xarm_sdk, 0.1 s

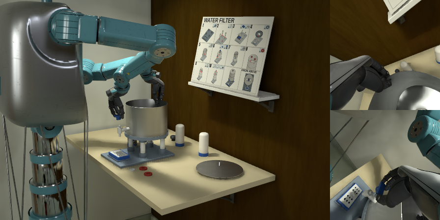R 328 13 210, 24 1 -97, -3 100 0, 29, tips 16 26 124, 25 76 126, 6 63 124. L 551 59 235, 0 0 -100, -90 -45 0, 0, tips 16 -39 123, 23 -51 124, 7 -50 125. Base. Camera -395 -1468 618, 53 82 -23, 84 -54 1
right.set_servo_cartesian([327.6, 12.8, 209.7, 179.8, 14.0, -178.1])
right.set_gripper_position(255)
right.move_thumb(16.1, 25.7, 123.6)
right.move_index(25.1, 76.0, 125.8)
right.move_middle(5.8, 62.9, 123.6)
left.set_servo_cartesian([551.3, 59.4, 235.1, 179.9, -0.1, -63.6])
left.set_gripper_position(0)
left.move_thumb(15.6, -39.1, 123.5)
left.move_index(23.3, -50.6, 124.4)
left.move_middle(7.5, -50.4, 124.6)
base.move(0.0, 0.0, 0.0)

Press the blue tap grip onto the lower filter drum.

right.set_servo_cartesian([327.9, 12.9, 209.4, 179.8, 14.0, -178.1])
right.set_gripper_position(119)
right.move_thumb(19.9, 43.8, 118.5)
right.move_index(21.4, 53.9, 119.9)
right.move_middle(6.7, 66.7, 125.0)
left.set_servo_cartesian([551.5, 59.6, 234.3, 179.9, -0.1, -63.5])
left.move_thumb(18.4, -61.5, 113.7)
left.move_index(20.7, -41.5, 119.9)
left.move_middle(4.6, -39.1, 118.0)
